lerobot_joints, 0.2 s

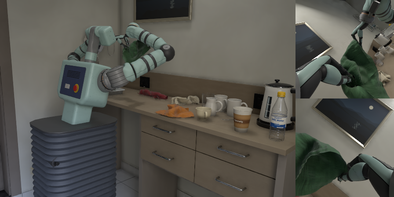R joints 119 51 -47 112 93 -121 120, 523 -32 1239, 56 18 -81, 82 -1 57, 0, tips 12 34 106, 17 41 105, 5 40 107. L joints 88 83 -21 114 118 -67 37, 495 158 1222, 40 -41 -82, -57 59 -57, 0, tips 11 -34 105, 15 -44 106, 3 -43 105. Torso joints 152. Base. Camera -797 -1386 1259, 68 70 -20, 72 -70 2
{"right_j1.pos": 119.3, "right_j2.pos": 51.4, "right_j3.pos": -47.0, "right_j4.pos": 112.2, "right_j5.pos": 93.4, "right_j6.pos": -121.4, "right_j7.pos": 120.2, "right_grip.pos": 0, "right_thumb_x.pos": 12.2, "right_thumb_y.pos": 33.8, "right_thumb_z.pos": 106.0, "right_index_x.pos": 17.3, "right_index_y.pos": 41.1, "right_index_z.pos": 105.1, "right_middle_x.pos": 5.4, "right_middle_y.pos": 40.2, "right_middle_z.pos": 106.6, "left_j1.pos": 87.5, "left_j2.pos": 83.2, "left_j3.pos": -21.5, "left_j4.pos": 113.9, "left_j5.pos": 117.9, "left_j6.pos": -67.2, "left_j7.pos": 36.5, "left_grip.pos": 0, "left_thumb_x.pos": 11.0, "left_thumb_y.pos": -33.7, "left_thumb_z.pos": 105.2, "left_index_x.pos": 15.3, "left_index_y.pos": -44.2, "left_index_z.pos": 105.9, "left_middle_x.pos": 3.1, "left_middle_y.pos": -42.7, "left_middle_z.pos": 105.3, "t1.pos": 151.8, "forward.pos": 0.0, "left.pos": 0.0, "turn_left.pos": 0.0}

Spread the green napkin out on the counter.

{"right_j1.pos": 119.6, "right_j2.pos": 51.5, "right_j3.pos": -46.9, "right_j4.pos": 112.0, "right_j5.pos": 93.3, "right_j6.pos": -121.5, "right_j7.pos": 119.3, "right_grip.pos": 0, "right_thumb_x.pos": 14.4, "right_thumb_y.pos": 56.0, "right_thumb_z.pos": 97.9, "right_index_x.pos": 16.6, "right_index_y.pos": 28.6, "right_index_z.pos": 99.6, "right_middle_x.pos": 3.7, "right_middle_y.pos": 32.6, "right_middle_z.pos": 101.7, "left_j1.pos": 87.5, "left_j2.pos": 83.6, "left_j3.pos": -21.6, "left_j4.pos": 114.4, "left_j5.pos": 117.3, "left_j6.pos": -67.1, "left_j7.pos": 37.4, "left_grip.pos": 0, "left_thumb_x.pos": 14.1, "left_thumb_y.pos": -52.3, "left_thumb_z.pos": 98.1, "left_index_x.pos": 16.2, "left_index_y.pos": -32.0, "left_index_z.pos": 101.3, "left_middle_x.pos": 3.6, "left_middle_y.pos": -37.7, "left_middle_z.pos": 102.8, "t1.pos": 151.7, "forward.pos": -0.2, "left.pos": 0.2, "turn_left.pos": 0.0}
